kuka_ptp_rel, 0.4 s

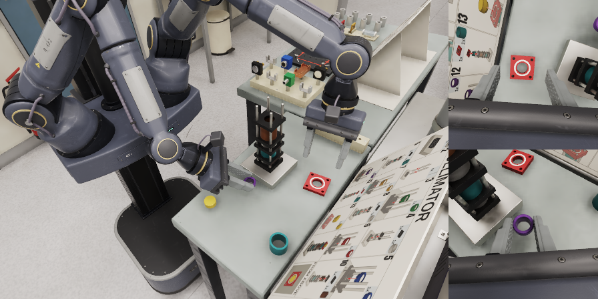R joints -55 63 -43 112 131 42 42, 502 80 52, 49 59 -64, 77 -64 0, 28. L joints -18 54 -44 65 32 68 84, 614 214 114, 7 -25 -97, -96 -28 1, 64. Torso joints 584. Base. Camera 834 -220 630, -56 41 -72, 67 74 -9

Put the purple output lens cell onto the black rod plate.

R: PTP_REL {A1 -6.90, A2 -15.36, A3 -0.29, A4 3.23, A5 -13.23, A6 -11.82, A7 11.32}
R: GRIP(0.3)
L: PTP_REL {A1 0.06, A2 0.08, A3 0.03, A4 -0.08, A5 0.02, A6 0.01, A7 -0.01}
